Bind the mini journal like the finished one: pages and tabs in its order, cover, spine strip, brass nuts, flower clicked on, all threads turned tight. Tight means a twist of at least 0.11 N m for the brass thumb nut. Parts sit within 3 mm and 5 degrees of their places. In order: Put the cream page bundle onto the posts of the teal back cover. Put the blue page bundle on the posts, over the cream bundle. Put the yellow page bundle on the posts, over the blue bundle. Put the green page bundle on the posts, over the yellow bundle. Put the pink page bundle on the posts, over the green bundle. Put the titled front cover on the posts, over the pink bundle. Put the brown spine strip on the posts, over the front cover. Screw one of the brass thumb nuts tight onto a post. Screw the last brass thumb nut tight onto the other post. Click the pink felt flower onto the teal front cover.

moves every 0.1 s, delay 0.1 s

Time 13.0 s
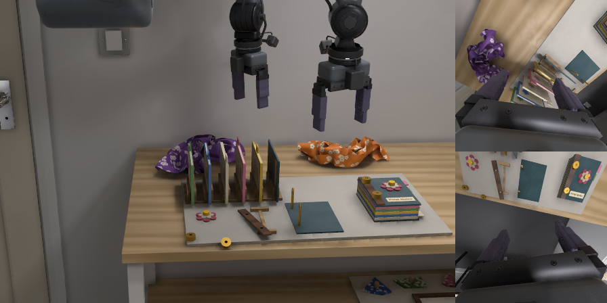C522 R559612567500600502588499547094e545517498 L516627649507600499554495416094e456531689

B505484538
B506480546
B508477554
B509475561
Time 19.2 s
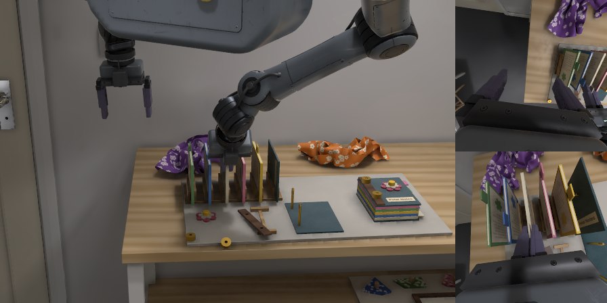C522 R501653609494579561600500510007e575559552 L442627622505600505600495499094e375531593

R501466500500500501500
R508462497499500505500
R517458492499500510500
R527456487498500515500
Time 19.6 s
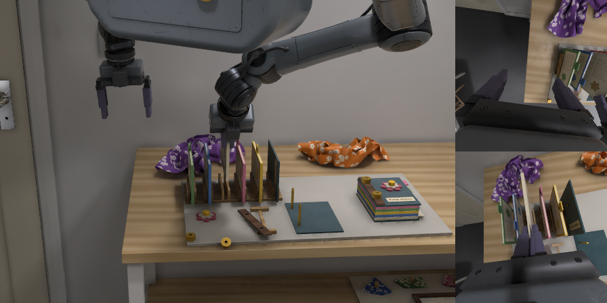C522 R503637609491579561599503510007e583555551 L442627622505600505600495499094e375531593

R534458483497500520500
R543470480497500524500
R550483476497500526500
R553494474497500528500
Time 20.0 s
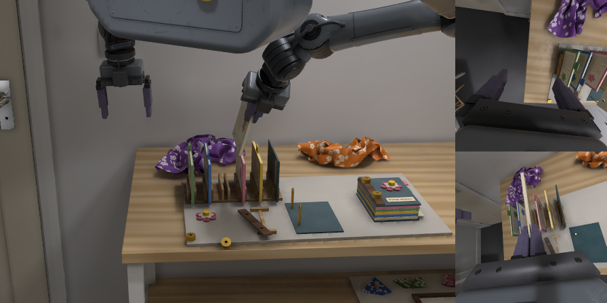C522 R517620601469575558595531509007e610546536 L442627622505600505600495499094e375531593

R553501475497500529500
R553509476497500530500
R551516477497500530500
R546527479497500530500e503511467
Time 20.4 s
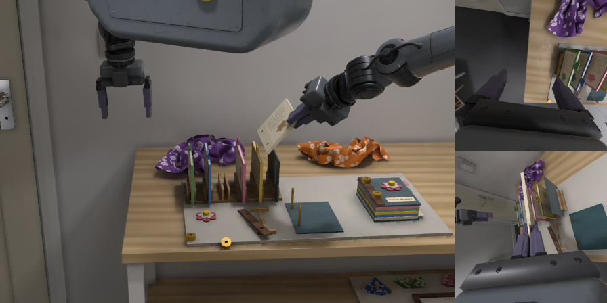C522 R540620590440558556572569507007e628543503 L442627622505600505600495499094e375531592

R539537482497500529500
R530546486497500527500
R521551489497500524500
R512551492497500520500
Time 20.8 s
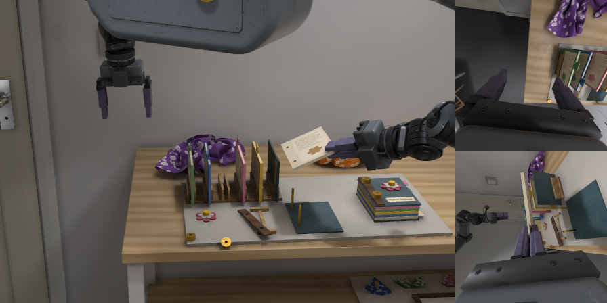C522 R558635581421529554536593504007e626554494 L442627622505600505600495499094e375531593

R507549495498500516500
R503540498499500512500
R501530500499500507500
R500517501499500503500
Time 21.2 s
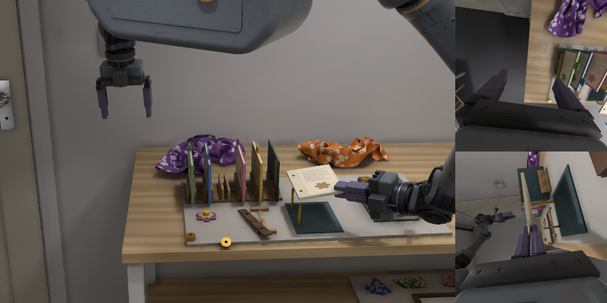C522 R562656578416509553511599502007e608576499 L442627622505600505600495499094e375531593

R500506501
hold
hold
hold
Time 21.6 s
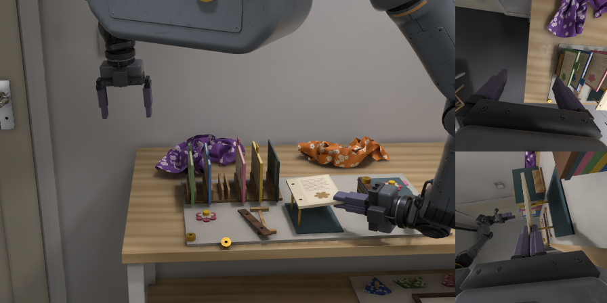C522 R562660578416507553509600501007e602580501 L442627622505600505600495499094e375531593

R500501501500501501500
R500503502
R499505501
R500506501501500500500
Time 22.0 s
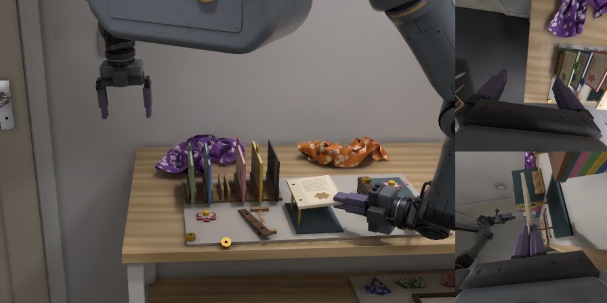C522 R562661579416506554508600500007e601581501 L442627622505600505600495499094e375531593

R501505501501500499500
R501504501501500498500
R501502501500500498500
R499501501
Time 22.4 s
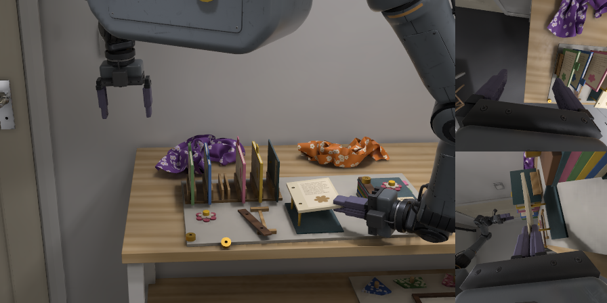C522 R563663579416507554510600502007e598583503 L442627622505600505600495499094e375531593

R498501500500500499500
R497501499
R499501498500500499500
R501501498500500499500
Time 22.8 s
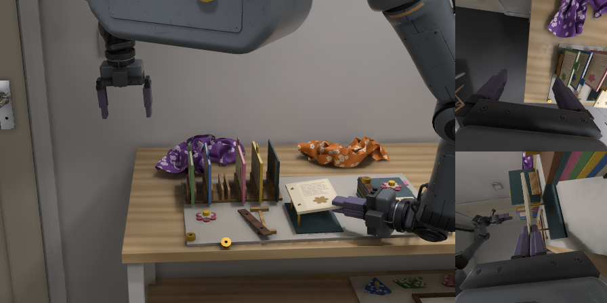C522 R562664579416509554511599501007e599582503 L442627622505600505600495499094e375531593

R502501500501500499500
R502501501501500498500
R501502501500500497500
R500504500500500496500
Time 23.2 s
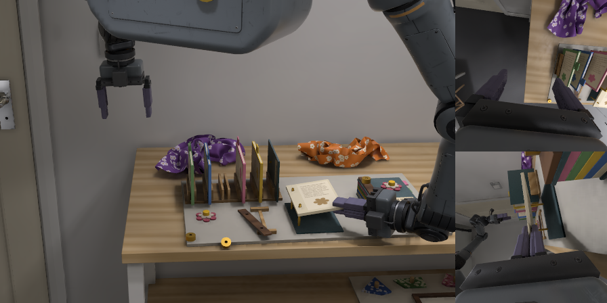C522 R562664579416511554514599502007e599582503 L442627622505600505600495499094e375531593

R498506500501500495500
R498505500501500496500
R499505500
R500506500500500499500
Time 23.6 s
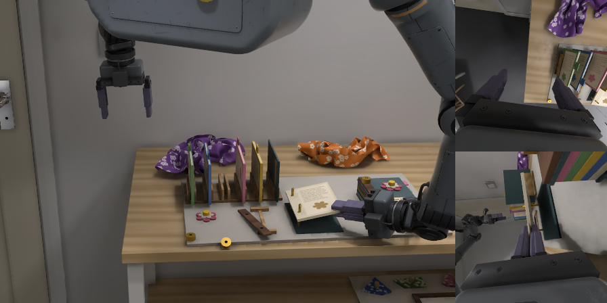C522 R562666579417516554520598502007e600581503 L442627622505600505600495499094e375531593

R500506500
R500505500
R500506500
R500506500
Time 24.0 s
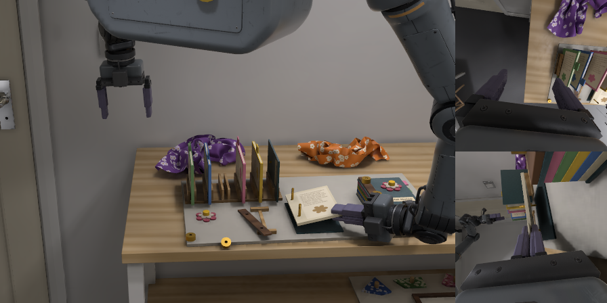C522 R562669579417516554520598502007e598583504 L442627622505600505600495499094e375531593

R500504500
R500502500
hold
hold
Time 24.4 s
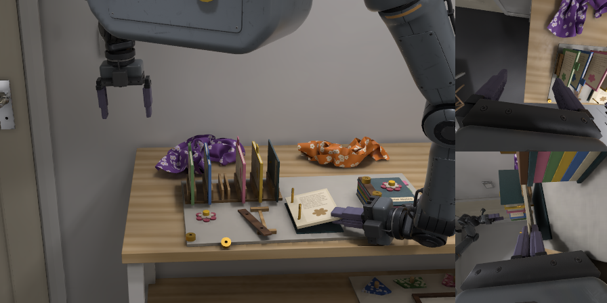C522 R562671579417516554520598502007e595584505 L442627622505600505600495499094e375531593

R500500500500500500528
hold
hold
hold
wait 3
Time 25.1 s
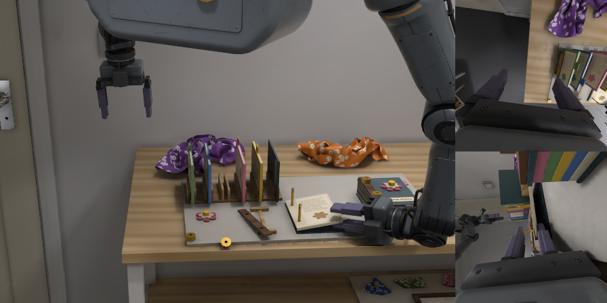C522 R562671579417516554520598502035e595584505 L442627622505600505600495499094e375531593

hold
R502500499
R509500495
R516500491
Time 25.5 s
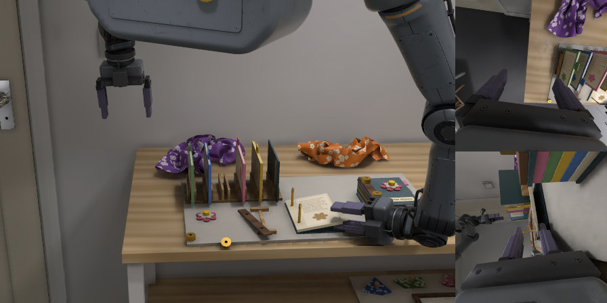C522 R563670579417516554520598502035e595584505 L442627622505600505600495499094e375531593

R519500488
R519498488
R516492490
R512486493
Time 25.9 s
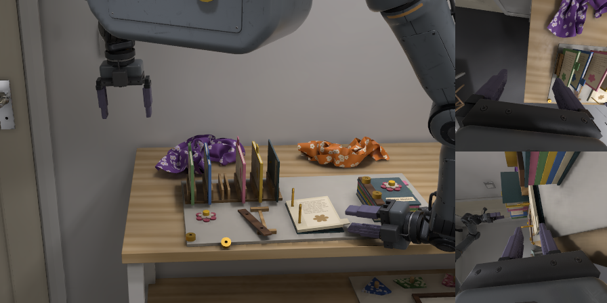C522 R570670574417516554520598502035e597584503 L442627622505600505600495499094e375531593

R508486496
R504489498
R500494499
hold
